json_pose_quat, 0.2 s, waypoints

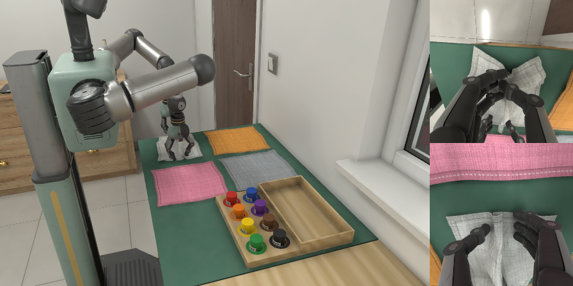R 351 127 17, -1 0 -100, -100 0 1, 41, tips 0 -29 144, 23 29 146, 0 30 146, -23 29 146. L 345 296 51, 1 0 -100, 100 -1 1, 0, tips 0 5 142, 23 1 143, 0 -13 148, -23 1 144. Base. Camera 173 -1131 721, 23 86 -46, 96 -27 -2
{"right": {"position": [0.351, 0.127, 0.017], "rotation": [0.004, 0.708, -0.706, -0.004], "gripper": 0.041, "thumb": [0.000, -0.029, 0.144], "index": [0.023, 0.029, 0.146], "middle": [0.000, 0.030, 0.146], "ring": [-0.023, 0.029, 0.146]}, "left": {"position": [0.345, 0.296, 0.051], "rotation": [0.004, 0.710, 0.704, 0.005], "gripper": 0.000, "thumb": [0.000, 0.005, 0.142], "index": [0.023, 0.001, 0.143], "middle": [0.000, -0.013, 0.148], "ring": [-0.023, 0.001, 0.144]}, "base": [0.000, 0.000, 0.000]}

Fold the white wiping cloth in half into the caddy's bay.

{"right": {"position": [0.350, 0.127, 0.014], "rotation": [0.008, 0.708, -0.706, -0.007], "gripper": 0.019, "thumb": [0.000, -0.014, 0.141], "index": [0.023, 0.022, 0.145], "middle": [0.000, 0.021, 0.145], "ring": [-0.023, 0.021, 0.145]}, "left": {"thumb": [0.000, -0.005, 0.138], "middle": [0.000, 0.002, 0.143], "ring": [-0.023, 0.002, 0.143]}}
